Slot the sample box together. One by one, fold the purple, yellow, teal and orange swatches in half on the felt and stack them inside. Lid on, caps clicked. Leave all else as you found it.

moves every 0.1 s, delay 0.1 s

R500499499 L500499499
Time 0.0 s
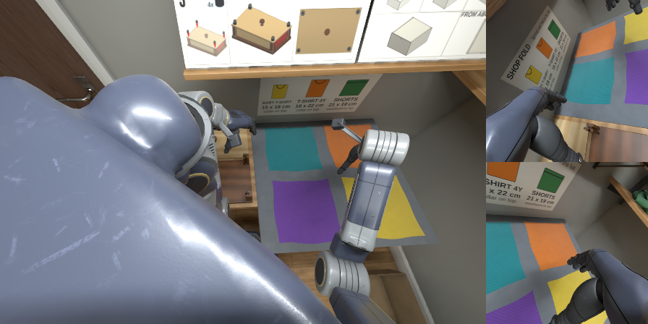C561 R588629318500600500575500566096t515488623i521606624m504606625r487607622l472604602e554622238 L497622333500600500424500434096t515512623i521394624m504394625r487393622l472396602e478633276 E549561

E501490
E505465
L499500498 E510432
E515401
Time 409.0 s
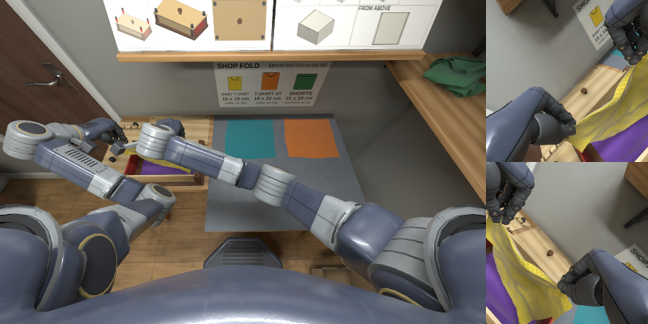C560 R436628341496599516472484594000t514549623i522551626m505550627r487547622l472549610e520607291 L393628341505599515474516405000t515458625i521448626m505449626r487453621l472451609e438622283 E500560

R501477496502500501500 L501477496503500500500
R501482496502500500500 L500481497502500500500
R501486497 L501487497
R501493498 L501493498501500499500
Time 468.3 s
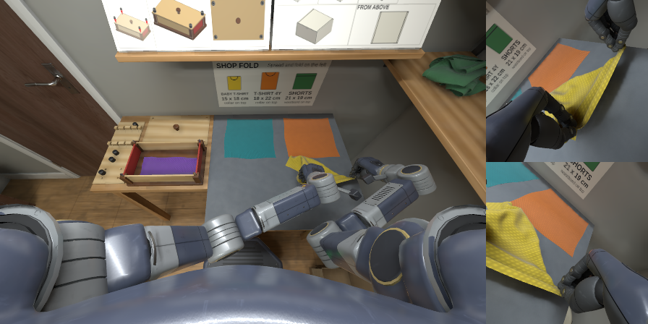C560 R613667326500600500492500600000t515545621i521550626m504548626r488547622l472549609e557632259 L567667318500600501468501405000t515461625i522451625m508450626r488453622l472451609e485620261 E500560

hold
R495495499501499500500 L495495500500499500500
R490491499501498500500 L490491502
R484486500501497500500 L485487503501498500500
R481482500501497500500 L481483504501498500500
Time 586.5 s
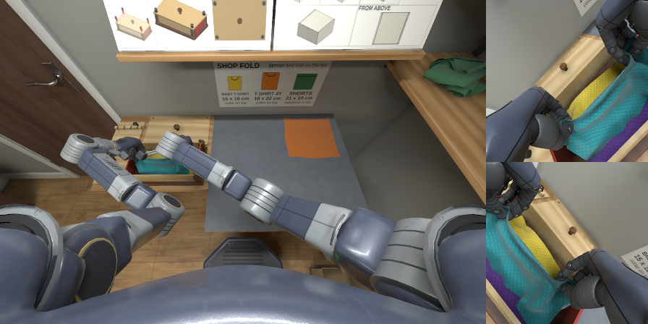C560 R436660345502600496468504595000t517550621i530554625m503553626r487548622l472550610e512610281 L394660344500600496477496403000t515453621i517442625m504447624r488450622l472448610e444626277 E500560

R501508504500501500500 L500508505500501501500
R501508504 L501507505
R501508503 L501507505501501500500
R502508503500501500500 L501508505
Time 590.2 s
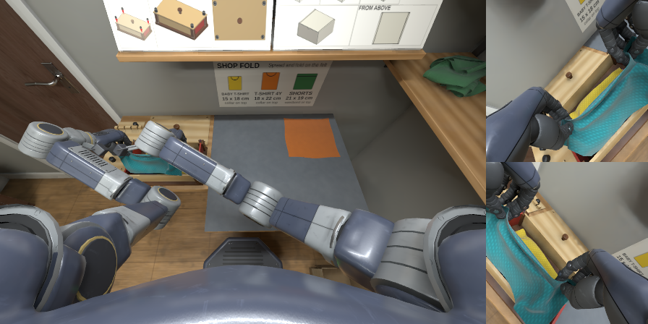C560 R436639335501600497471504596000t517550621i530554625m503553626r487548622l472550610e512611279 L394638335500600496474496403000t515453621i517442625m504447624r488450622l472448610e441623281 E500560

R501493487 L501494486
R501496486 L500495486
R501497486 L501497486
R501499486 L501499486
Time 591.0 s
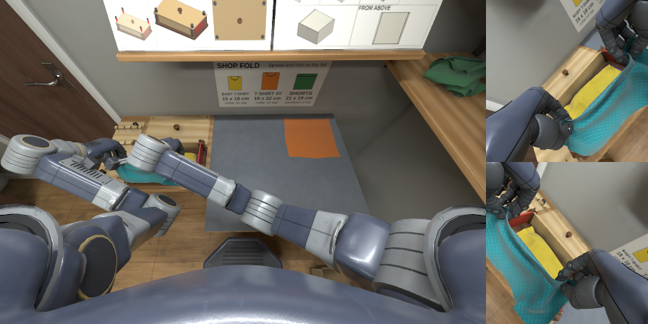C560 R436637324501600497471504596000t517550621i530554625m503553626r487548622l472550610e512614275 L394637324500600496474496403000t515453621i517442625m504447624r488450622l472448610e442626277 E500560

R501508492 L500508492
R501510495 L501510495
R501511498 L501511498
R501512500 L501512500
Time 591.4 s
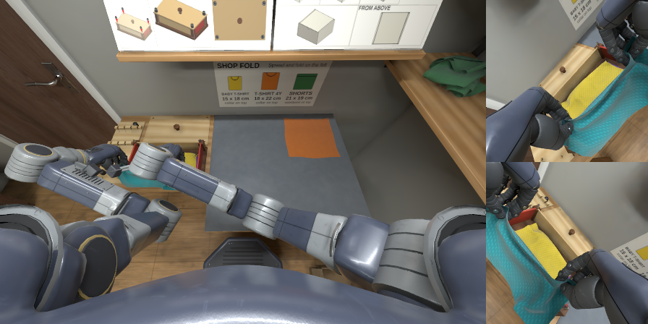C560 R436641322502600497471504596000t517550621i530554625m503553626r487548622l472550610e514616274 L393641321500600496474496403000t515453621i517442625m504447624r488450622l472448610e442627274 E500560

R501512500 L501513501
R502511500 L501510500
R502508500 L501507500
hold
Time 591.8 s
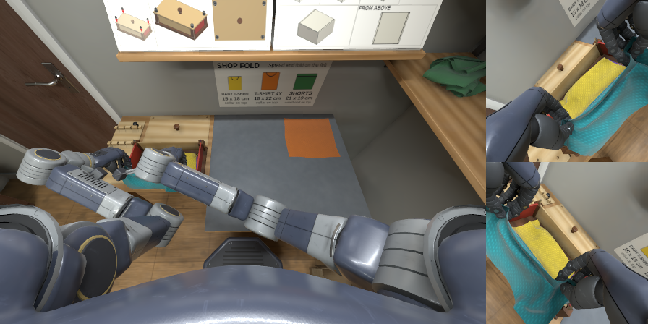C560 R436647322502600497471504596000t517550621i530554625m503553626r487548622l472550610e515617273 L393646322500600496474496403000t515453621i517442625m504447624r488450622l472448610e444629271 E500560

hold
L501499499
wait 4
R501501501 L501501500
R501503502 L501503502
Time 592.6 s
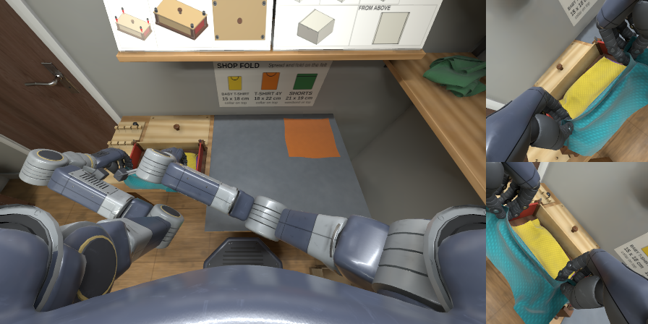C560 R436647322502600497471504596000t517550621i530554625m503553626r487548622l472550610e515617273 L393647322500600496474496403000t515453621i517442625m504447624r488450622l472448610e444629270 E500560

R501506503 L501505503
R501508504 L501507504
R501508505 L501508505
R501507506 L501507506
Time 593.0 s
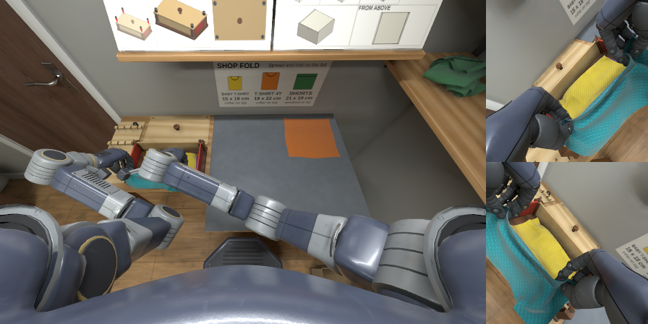C560 R436650324502600497471504596000t517550621i530554625m503553626r487548622l472550610e515617273 L393650324500600496474496403000t515453621i517442625m504447624r488450622l472448610e444629270 E500560

R502506507 L501506506
R502505507 L501505507
R501504507 L501503508
R501503508 L501503508
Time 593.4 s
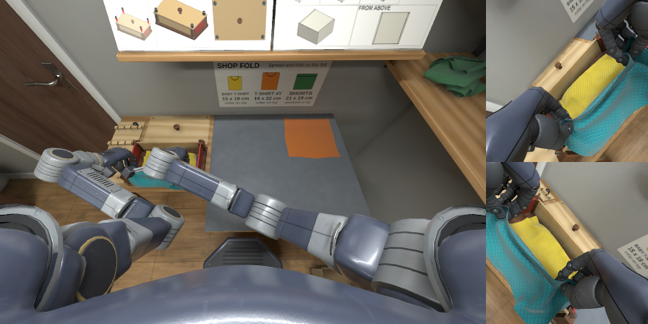C560 R436653327502600496471504596000t517550621i530554625m503553626r487548622l472550610e515617274 L394653327500600496474496403000t515453621i517442625m504447624r488450622l472448610e445629270 E500560

R501502509 L501502508
R501502509 L501502509
R501502509 L501502510
R502502509 L501502510e501496508
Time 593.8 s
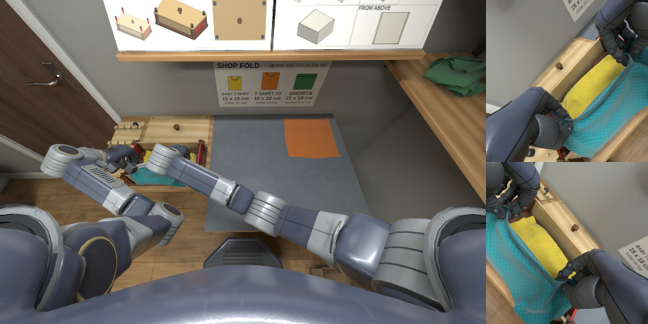C560 R436654331502600497471504596000t517550621i530554625m503553626r487548622l472550610e515615275 L394654331500600496474496403000t515453621i517442625m504447624r488450622l472448610e444628272 E500560

R502502509 L501502509e501497508
R501502509 L501502508
R501502509 L500502509
R501502509 L500502509
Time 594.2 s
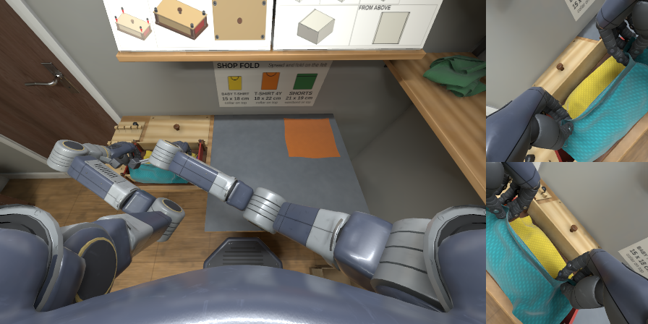C560 R437656336502600496471504596000t517550621i530554625m503553626r487548622l472550610e514614277 L394656335500600496474496403000t515453621i517442625m504447624r488450622l472448610e444627274 E500560

R501503508501501501500 L501503508501500500500
R501503508502501501500 L501502508502500500500
R502503508502500501500 L501502508503500500500
R502503508502500501500 L501503508
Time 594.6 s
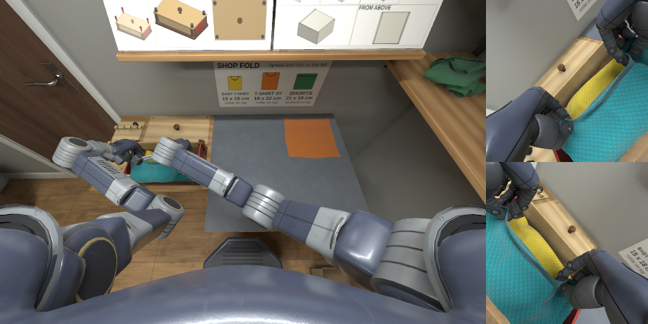C560 R436657340501600498471502596000t517550621i530554625m503553626r487548622l472550610e514613278 L394657340500600497474497403000t515453621i517442625m504447624r488450622l472448610e444626276 E500560

R501503509502500501500 L501504508502500500500
R501504509502500500500 L501503509502500500500
R502504508502500500500 L500504508502500500500
R501504507502500501500 L500504507502500500500
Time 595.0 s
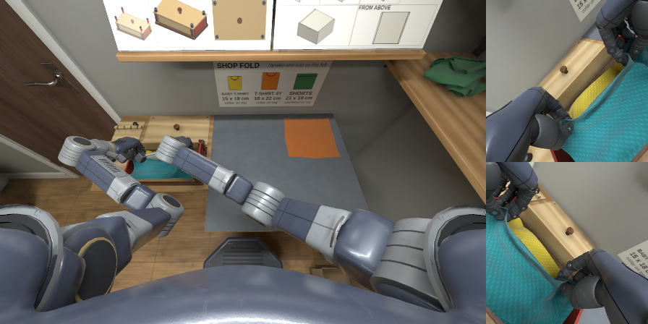C560 R436659344500600500471500596000t517550621i530554625m503553626r487548622l472550610e513612280 L394659344501600500474500403000t515453621i517442625m504447624r488450622l472448610e444626277 E500560

R501505507503500501500 L501505507503500499500
R501505506503500501500 L501505507503500499500
R502506506503500501500 L500505506503500500500
R502506506503500501500 L500506505503500500500
